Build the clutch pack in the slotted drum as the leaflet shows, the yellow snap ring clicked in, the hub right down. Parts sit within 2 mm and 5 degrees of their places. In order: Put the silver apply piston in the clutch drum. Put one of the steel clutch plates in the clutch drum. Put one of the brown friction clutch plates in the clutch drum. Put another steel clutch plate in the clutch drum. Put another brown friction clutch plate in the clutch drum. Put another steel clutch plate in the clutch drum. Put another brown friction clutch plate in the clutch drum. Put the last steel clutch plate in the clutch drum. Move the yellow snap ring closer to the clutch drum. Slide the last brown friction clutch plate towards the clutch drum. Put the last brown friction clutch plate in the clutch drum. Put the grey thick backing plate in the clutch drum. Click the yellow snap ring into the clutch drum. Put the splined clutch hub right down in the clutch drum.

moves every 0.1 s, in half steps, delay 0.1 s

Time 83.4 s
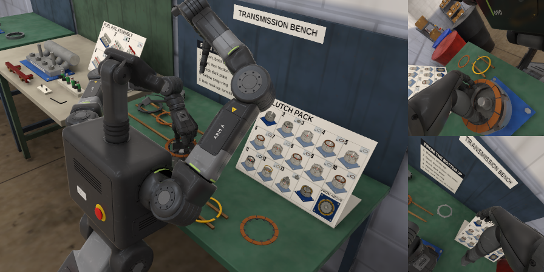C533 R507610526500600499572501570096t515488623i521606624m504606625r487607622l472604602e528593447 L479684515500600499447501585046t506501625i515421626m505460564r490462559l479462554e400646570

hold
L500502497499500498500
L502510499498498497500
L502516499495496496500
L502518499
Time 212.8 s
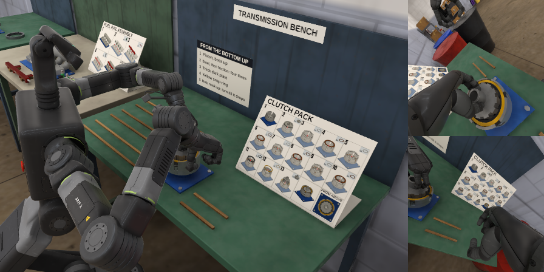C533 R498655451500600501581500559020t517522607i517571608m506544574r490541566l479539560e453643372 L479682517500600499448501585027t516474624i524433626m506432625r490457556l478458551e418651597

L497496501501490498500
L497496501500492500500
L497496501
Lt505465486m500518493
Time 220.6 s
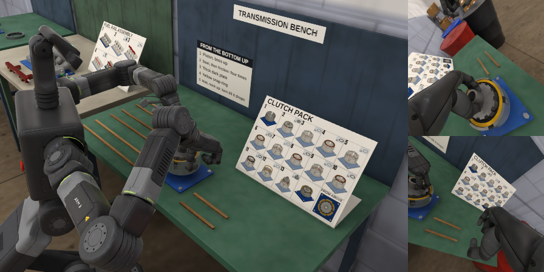C533 R498655451500600501581500559020t517522607i517571608m506544574r490541566l479539560e453643372 L478684516500600500430500571025t509473623i524437625m507430625r490457556l478458551e417648598

L502498504500476500500t509462484i497516494
L501496506500478500500e500486500
L503496507500478500500t513462483
L503498507501478498500
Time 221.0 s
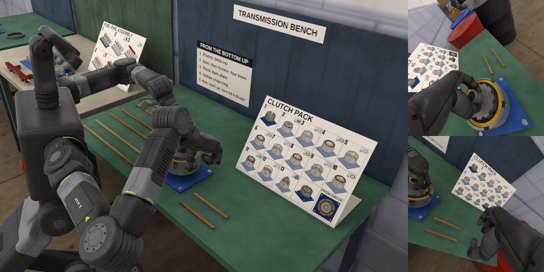C533 R498655451500600501581500559020t517522607i517571608m506544574r490541566l479539560e453643372 L478684516500600499420501560024t507473623i525439624m507430625r490457556l478458551e417646598

L503496507501482498500t515462483m498524489
L503496507500494500500
L504496508500506500500t517462483i496514494
L504498508500514500500
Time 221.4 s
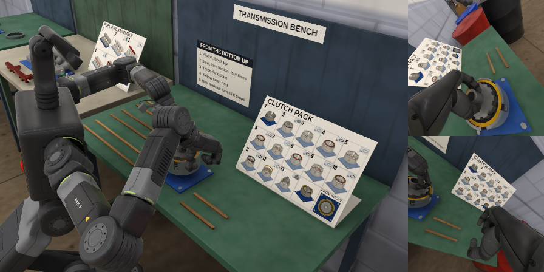C533 R498655451500600501581500559020t517522607i517571608m506544574r490541566l479539560e453643372 L478684516501600499418501558024t507473623i525439624m508429625r490457556l478458551e417646598

L503498507501516498500t518462483
L503496507500518500500
L503496507500518500500
L502496504500522500500
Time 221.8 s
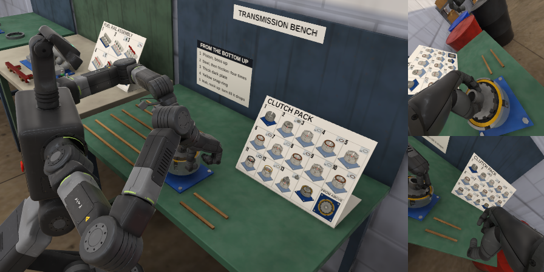C533 R498655451500600501581500559020t517522607i517571608m506544574r490541566l479539560e453643372 L478684517500600500427501568025t512473624i524437625m507430625r490457556l478458551e417647599

L501496503500524500500
L501496503500526500500
L501496503498526499500t511461482i496517493e501506498
L498496503498526499500
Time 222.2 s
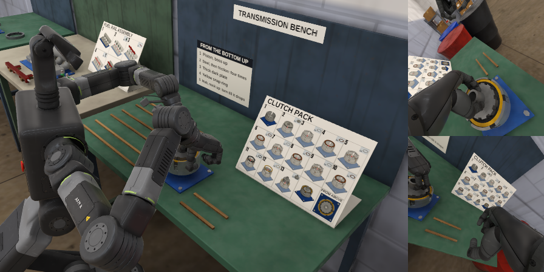C533 R498655451500600501581500559020t517522607i517571608m506544574r490541566l479539560e453643372 L478684517500600499441501581025t518474624i524436625m507432625r490457556l478458551e418649598

L496496502500526500500
L497496501500528500500t505462483
L501496506501526498500t493472486i499515494m499518492
L501498516501524498500t491491497i500513496m498517494
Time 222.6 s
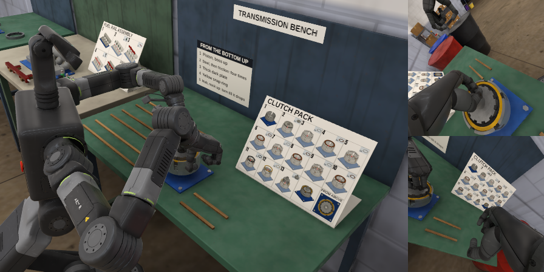C533 R498655450500600501581500559020t517522607i517571608m506544574r490541566l479539560e453643372 L478683515501600499459501591000t529444612i521444622m507439622r490457556l478458551e419651596

L500498514500520500500t490497501i500511497m499513496
L500500514500520500500t490500502i500510497
L500502514502520501500t488503503i500509498m500511496
L500502514502518501500t487509505i501506499m499508497
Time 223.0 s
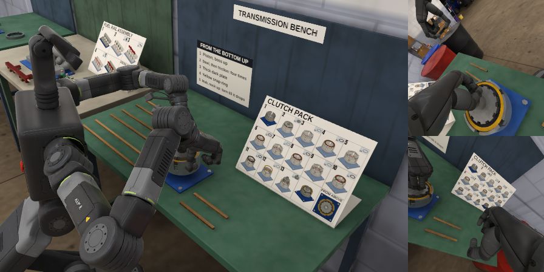C533 R498655451500600501581500559020t517522607i517571608m506544574r490541566l479539560e453643372 L478683515501600499473502596000t530444614i521443624m507440624r490457556l478458551e421653594

L500502514502512501500t487513507i501504500m499506499
L501504516500502500500t486515507i501502499m500504499
L501506516500490500500t486516507i501501499m500503499
L501506516502482501500t486517508i501500500m500503499r500500501
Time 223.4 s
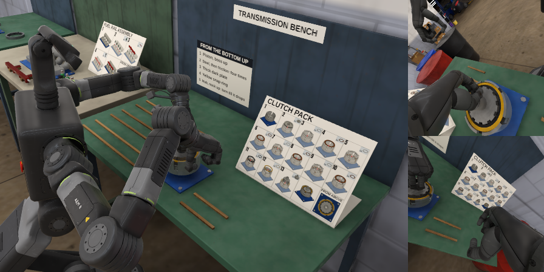C533 R498655451500600501581500559020t517522607i517571608m506544574r490541566l479539560e453643372 L477682515501600498476502597000t530446616i522443624m506439625r490457556l478458551e421653594

L503508514502480501500t485518508m500503499r500501502l501501502e492490512
L505508513502478501500t486518507i501500501r500501503l501501503
L505508513502478501500t488513504m500504499r500501504l501501503
L507506515500474500500t488513504l500501503
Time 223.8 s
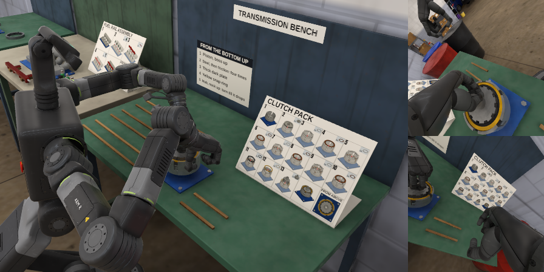C533 R498655451500600501581499559020t517522607i517571608m506544574r490541566l479539560e453643372 L477682515500600499463501593000t527455620i524442625m506437626r490459559l479459554e420651596

L507506515500472500500r500501503
L507508515500470500500i500499500m500504499l500501502
L509508516500472500500i500499500r500500502
L509506516501480498500r500500502l501500502
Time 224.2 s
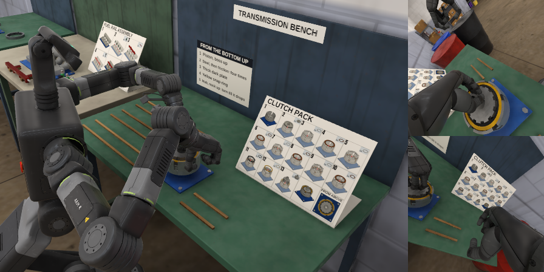C533 R498655451500600501581499559020t517522607i517571608m506544574r490541566l479539560e453643372 L477683515501600499446502584009t525463623i524442625m507435627r490459562l478461556e418649598

Lt490504501
hold
L505504513502498501500r500500501
hold
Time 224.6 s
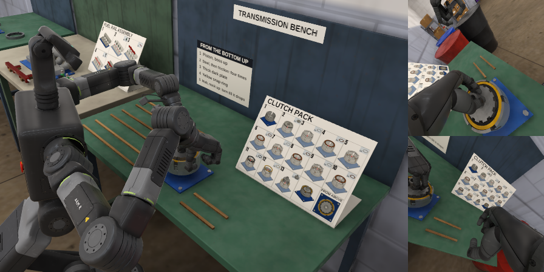C533 R498655451500600501581500559020t517522607i517571608m506544574r490541566l479539560e453643372 L477683515501600499443502582012t524465624i524442625m507435627r490459564l479460558e418649598

L507508515t491503501m499506498
Lt491506501i500496500m499502498l500500501
Lt491513501i500488501m500495499r500500501
L506504512t491516500i500483500m500490498r500500502l500500501
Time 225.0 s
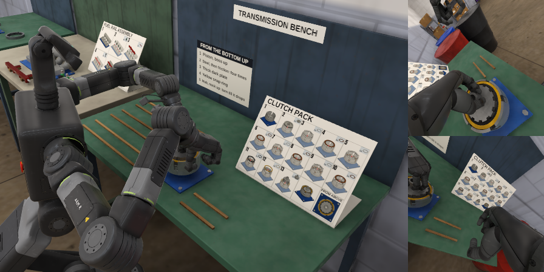C533 R498655451500600501581500559020t517522607i517571608m506544574r490541566l479539560e453643372 L477684516501600499443501582022t522471625i524437626m507431627r490459564l479461558e418649598

Lt493513499m500492498l500500501
Li500492499m499494498
Lt499503500i500497500m500498500
hold
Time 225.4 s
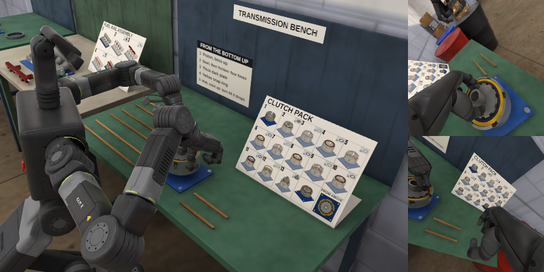C533 R499655451500600501581500559020t517522607i517571608m506544574r490541566l479539560e453643372 L478684517501600499443501582045t515483624i524424625m506423625r490459566l478461559e418649598

hold
Lt500499500
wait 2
L499498504
L502498508
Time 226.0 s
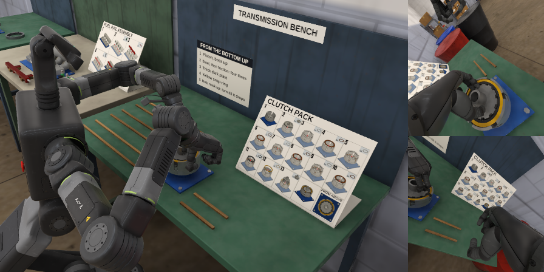C533 R498655451500600501581500559020t517522607i517571608m506544574r490541566l479539560e453643372 L478684517501600500443501582045t515483624i524423626m507423625r490459566l478461559e418649598

L501498506502500501500
hold
L497498501
hold
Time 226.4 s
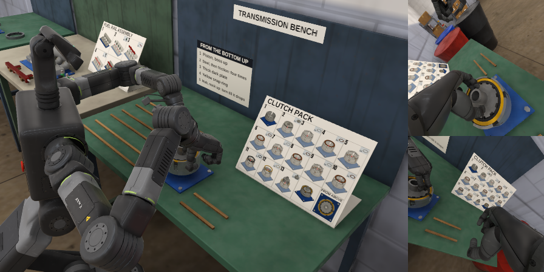C533 R498655451500600501581500559020t517522607i517571608m506544574r490541566l479539560e453643372 L479684518500600500443500582045t515483624i524423626m507423625r490459566l478461559e418649598

Lt500497500i500503500m500503500
Lt500492500i500509500m500509500
Lt500488500i500513500m500512500
Lt500489500i500508500m500511500
Lt501496499i499502499m499503498r500500499l500500499
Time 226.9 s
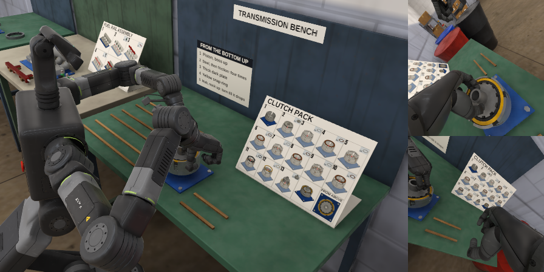C533 R498655451500600501581500559020t517522607i517571608m506544574r490541566l479539560e453643372 L479684517500600500443500582030t515475625i524431626m507430626r490459566l478461559e418649598

Lt502482494i498507496m499508495r500500497l500500498
Lt503470488i498514495m499514493l501500497
Lt503469488i498516495m499516494r500500497
Lt503472490i498518496m500518494r500500497l501499498
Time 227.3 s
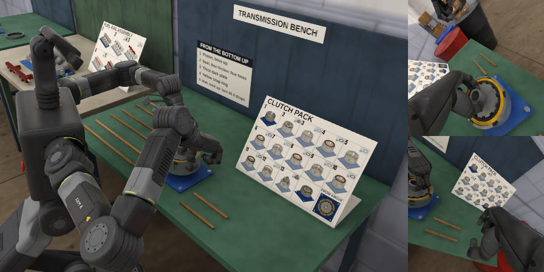C533 R498655451500600501581500559020t517522607i517571608m506544574r490541566l479539560e453643372 L479684518500600500443500582028t515472623i524430625m506429625r490459563l479461557e418649598

Lt501479494i499514497m500514496l501499498
Lt501479493r500500497l500500498
Lt502475491i498515496m499515495l500500498
Lt501476492i498514496m499514495r500499497l500500498
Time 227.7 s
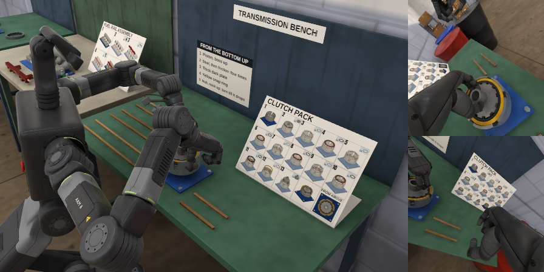C533 R498655451500600501581500559020t517522607i517571608m506544574r490541566l479539560e453643372 L479684518500600500443500582028t515473624i524431625m506430625r490459560l479460555e418649598

L496498502500498500500t502474491i498515496m499515494l500499498
L497500501500484500500t502469488i498518495m500518493r500499497l500499498
L497504501500470500500t503465485i497520494m500520492l500499498
L498504503501468498500t504463483i497520493m499521491r500499498
